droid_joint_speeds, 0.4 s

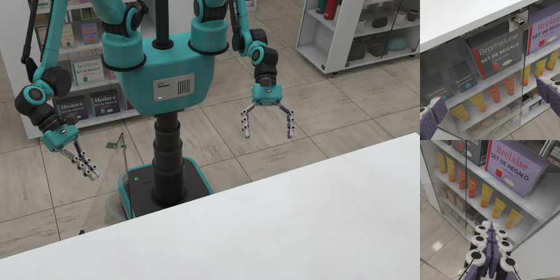R joints 41 42 143 50 78 100, 601 -423 1132, 65 42 -63, 54 -84 0, 0. L joints -3 31 147 25 38 150, 691 77 1181, 78 -30 -56, -36 -93 0, 116. Torso joints 348. Camera 1462 -495 1981, -68 33 -66, 41 91 5

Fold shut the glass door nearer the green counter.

[-0.07, -0.04, 0.06, 0.00, -0.10, 0.10, 1.00, 0.00, 0.00, 0.00, 0.00, 0.00, 0.00, 0.00, 0.000]
